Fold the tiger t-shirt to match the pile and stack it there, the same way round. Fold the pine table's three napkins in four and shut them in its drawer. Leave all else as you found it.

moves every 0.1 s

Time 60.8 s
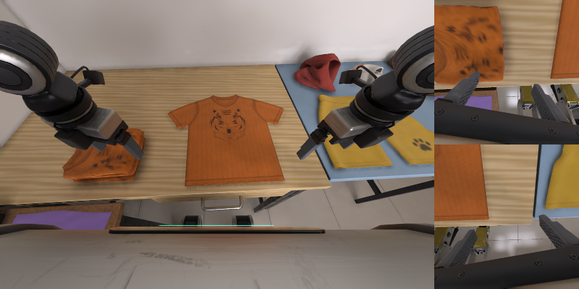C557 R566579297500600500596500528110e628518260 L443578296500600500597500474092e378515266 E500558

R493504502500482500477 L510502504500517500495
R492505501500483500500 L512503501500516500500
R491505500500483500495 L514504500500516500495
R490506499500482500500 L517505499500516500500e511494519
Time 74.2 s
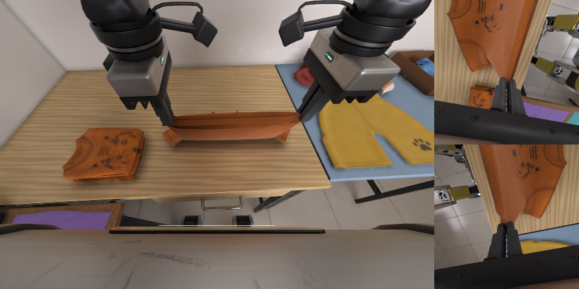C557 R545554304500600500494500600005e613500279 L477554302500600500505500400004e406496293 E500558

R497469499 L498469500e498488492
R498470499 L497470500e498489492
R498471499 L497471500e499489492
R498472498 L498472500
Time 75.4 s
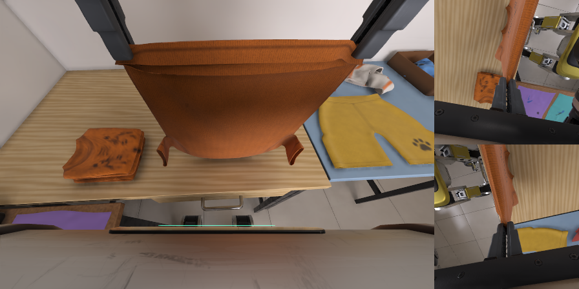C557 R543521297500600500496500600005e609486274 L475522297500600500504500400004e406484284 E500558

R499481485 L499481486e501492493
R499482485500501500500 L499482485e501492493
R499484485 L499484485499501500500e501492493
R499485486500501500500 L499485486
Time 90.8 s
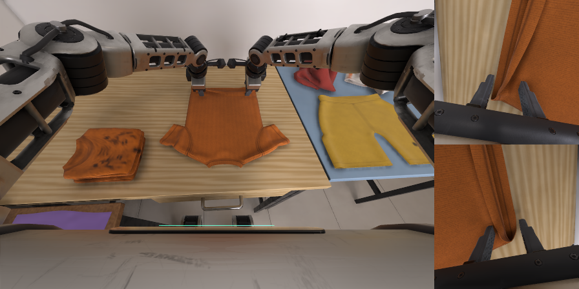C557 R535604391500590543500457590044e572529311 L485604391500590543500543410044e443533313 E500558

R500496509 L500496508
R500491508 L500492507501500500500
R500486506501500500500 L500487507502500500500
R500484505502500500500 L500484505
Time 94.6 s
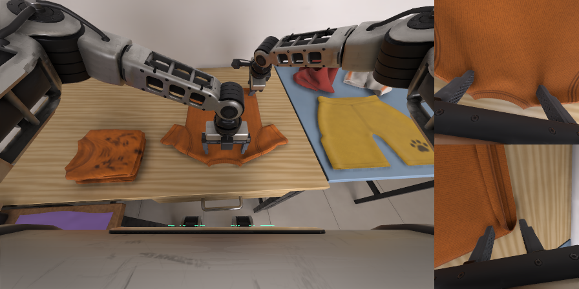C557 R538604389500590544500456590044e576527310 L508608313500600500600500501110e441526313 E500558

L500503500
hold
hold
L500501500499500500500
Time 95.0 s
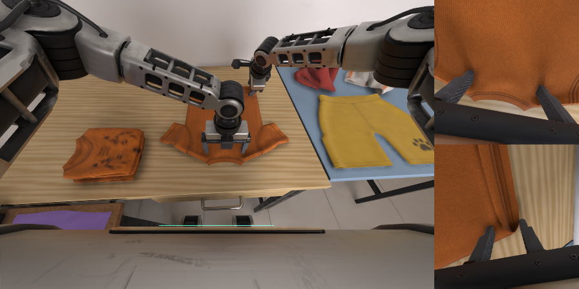C557 R538604389500590544500456590044e576527310 L508608313500600501600500500110e441525313 E500558

hold
hold
L500502499
L500502497
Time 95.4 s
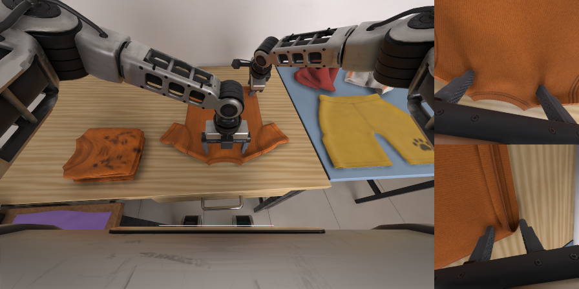C557 R538604389500590544500456590044e576527310 L508608313500600500600500501110e441525313 E500558

L500502495
L499502494
L499502492
L499502492
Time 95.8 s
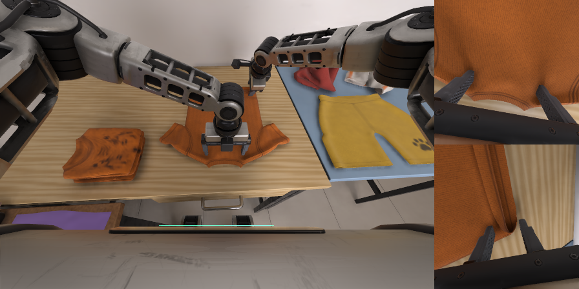C557 R538604389500590544500456590044e576527310 L508608311500600500600500501110e441525313 E500558

L500502491
L500502490
L500502489
L499502488
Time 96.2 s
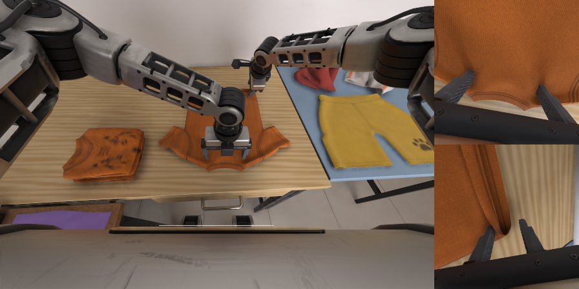C557 R538604389500590544500456590044e576527310 L508608307500600500600500501110e442525313 E500558

L499502487
L499502486
R500501500 L500502485
L500502483
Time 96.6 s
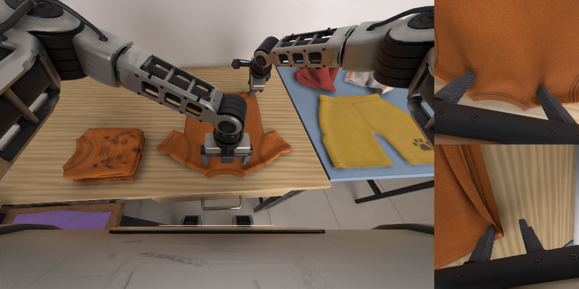C557 R538604389500590544500456590044e576527310 L508608302500600500600500501110e442525313 E500558

L499502483
L499502483
L500502489e505499500
L500502495
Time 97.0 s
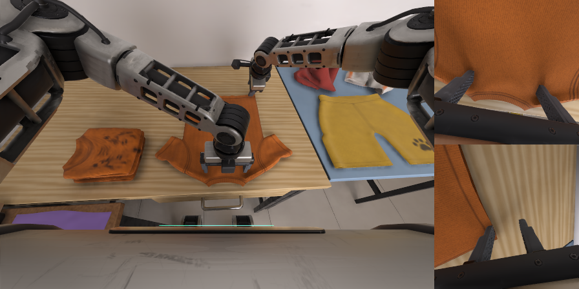C557 R538604389500590544500456590044e576527310 L508608296500600500600500501110e444525313 E500558

hold
hold
R500491500498503501500 L499493499
R501482499497505503500 L498484499
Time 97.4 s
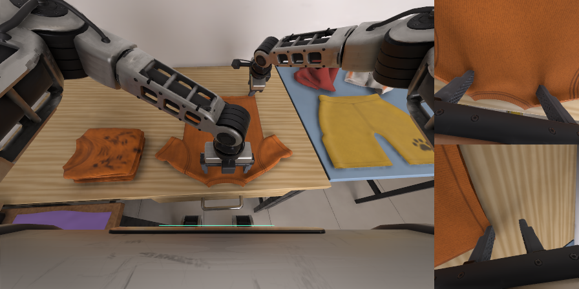C557 R538603389500590543501457590044e576527310 L508607295500600500600500501110e444524313 E500558

R501481497497506503500 L497480500
R503486495496507503500 L496482500500501500494
R503491493495509503500 L493484501500503500500
R505495489495511503497 L490486501500505500495
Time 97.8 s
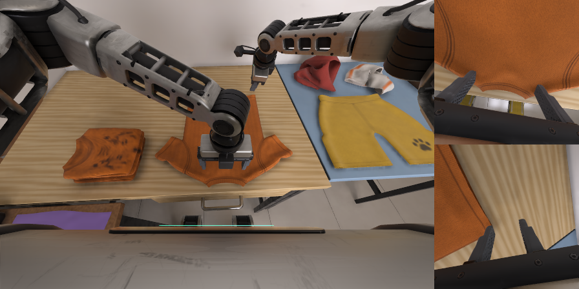C557 R539596387500593538513463592044e578523309 L506599295500600500600500498104e440520312 E500558

R505497483495512503500e507489497 L484487502500506500500
R507497479495512503500e512489495 L478487503500507500494
R508497473495512503500e517489493 L471488505500507500500
R509498469494512502500 L467489505500506500494
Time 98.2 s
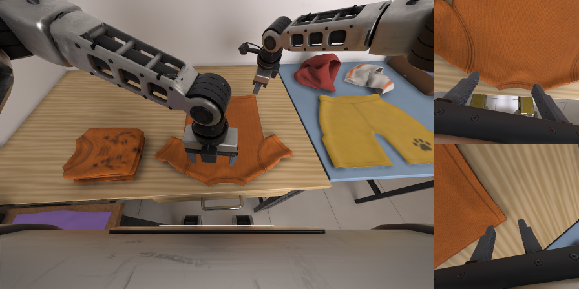C557 R542595378502595531532470590041e583519307 L497593297500600500599500488093e429515310 E500558

R509498466494511502500 L464489505500506501500
R509498464494511503497 L462490506500507501494e460490483
R510498463495512503500 L461491506500507500500e458492479
R510499462494512503500 L460491506500506500495e457494475
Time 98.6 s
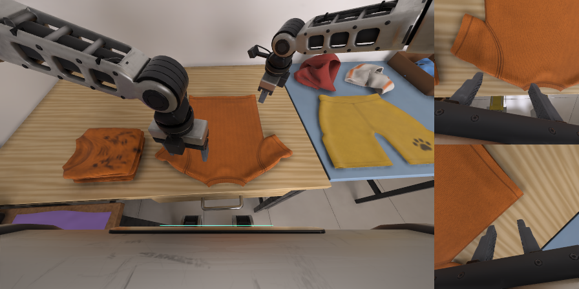C557 R546594362503597523548479585038e593515302 L480589299500600500598500479081e411512302 E500558

R509499462494512503500 L459492506500506501500
R509500462494512503500 L461493506500506501494
R508499464494512503500e518494486 L463494506500506501500
R508500466494512503496e515493487 L466495505500507500492
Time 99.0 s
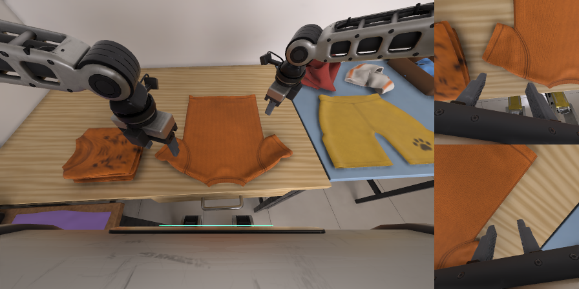C557 R550593346502599514564488576038e602513296 L463585302500600500595500470070e394512290 E500558

R506500469495512503500e514497488 L469496504500507500500
R505500472495511502500 L470497504500506501493
R504501477495508501500 L471497504500505501500
R504504480496506501500 L472497504500505501492
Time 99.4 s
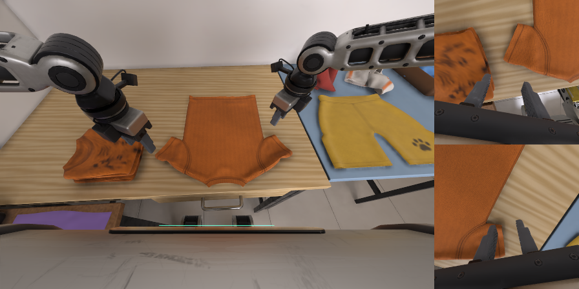C557 R553594334500600507576495565034e607512291 L450584304500600500592500461055e384514278 E500558

R504506481497505500500 L473498504500506500500
R503509481498504500500 L473498503500506500493
R502511482498504500500 L473498503500506501500
R503512484497504500500 L473498503500506501492
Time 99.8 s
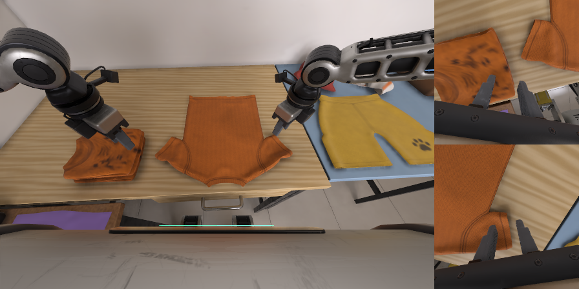C557 R554597325500600503580498560034e610514289 L438583305500600500588500452040e378518267 E500558

R502513486497504500500 L474499503500506500500
R501512487498504500500 L476499503500505500500
R501508492 L485500502500503501500
hold
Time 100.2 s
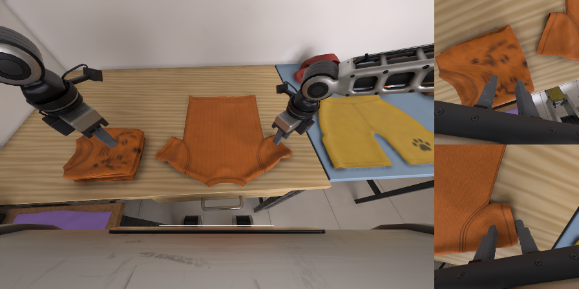C557 R555602320500600500583499556034e611516288 L428582307500600500584500446032e374521259 E500558

L500500500
L500500500500500500500
hold
hold
R499505499
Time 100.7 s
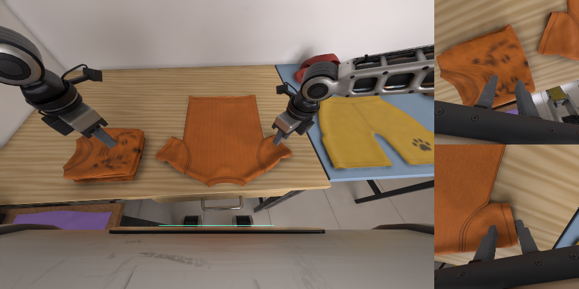C557 R555602320500600500583500556034e611516288 L428582306500600500584500446032e374521259 E500558

R497510498
R497511498
R498509499
R499507499
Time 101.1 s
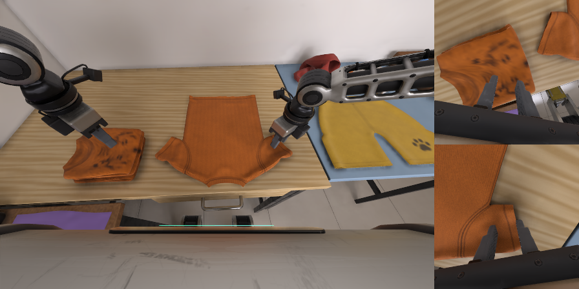C557 R554606320500600500583499556034e610518290 L428582306500600500584500446032e374521259 E500558

R500506500
R500504500
R500503500
hold
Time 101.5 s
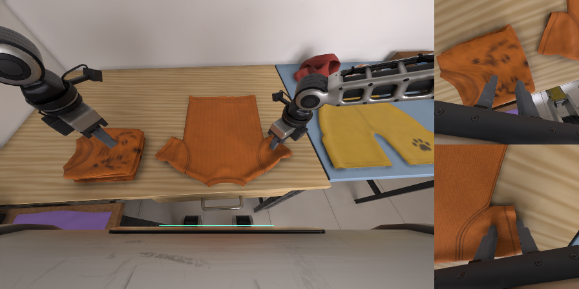C557 R554608320500600500583499556034e610519290 L428582307500600500584500446032e374521259 E500558

hold
R500502500499500500493
hold
hold
hold
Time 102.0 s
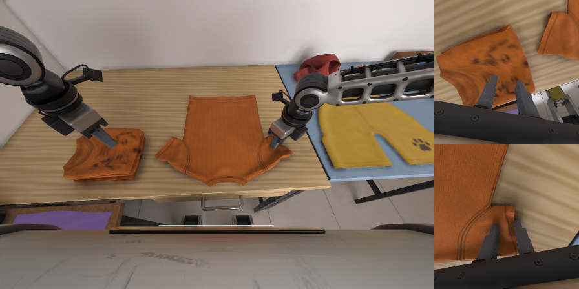C557 R553608320500600500583500556027e610519290 L428583307500600500584500446032e374521259 E500558

R500502499500500500496
R499502499
R499502498500500500494
R498502498
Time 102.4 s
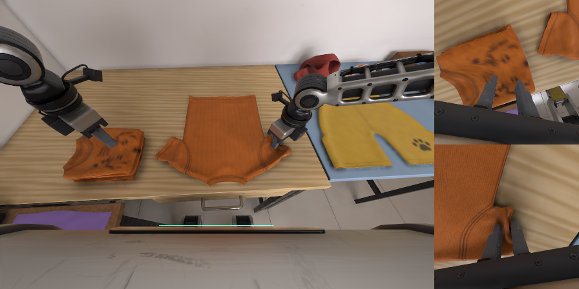C557 R553608319500600500583500556017e610519290 L428583307500600500584500446032e374521259 E500558

R498502498500501501495
R497502497
R497502497499500500494
R497502497499499500494
